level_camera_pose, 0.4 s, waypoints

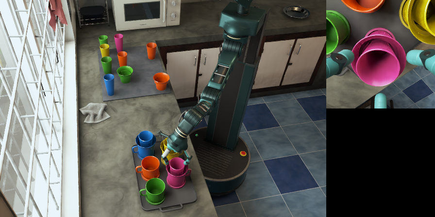R 77 1195 914, -1 100 -1, 87 1 50, 79, tips 0 -48 152, 41 24 152, -42 24 152. Base. Camera 1375, 1 69 72, 100 -1 0
R519799478499600499587501550079t500500500i500500500m500500500 B500500500

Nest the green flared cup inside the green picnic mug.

R497799513498600500595502532119t500481500i518511500m482510500
